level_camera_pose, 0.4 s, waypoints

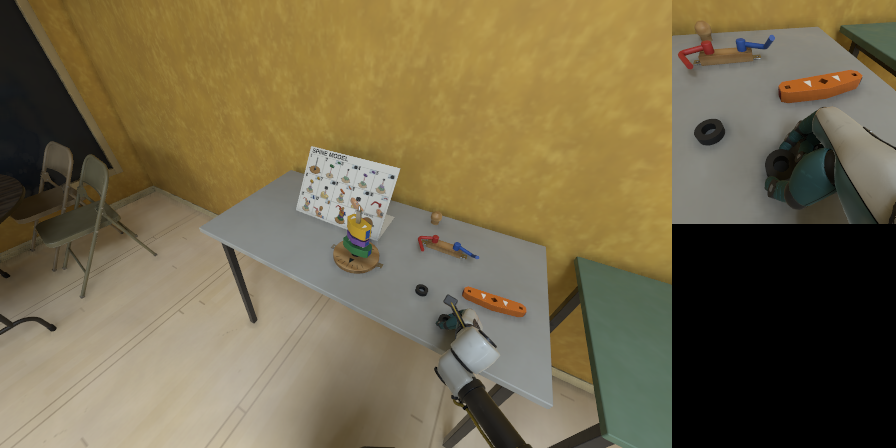R 330 708 429, -28 82 50, 87 0 49, 20, tips 16 21 124, 15 70 125, 6 43 72, -10 40 64, -21 39 58. Base. Camera 722, 0 62 78, 100 0 0
R582677357472582550587500549020t500500500i500500500m500500500r500500500l500500500 B500500500

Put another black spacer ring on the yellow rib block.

R582671357471582550587500550005t499509498i501491498m500500495r500500495l500501497
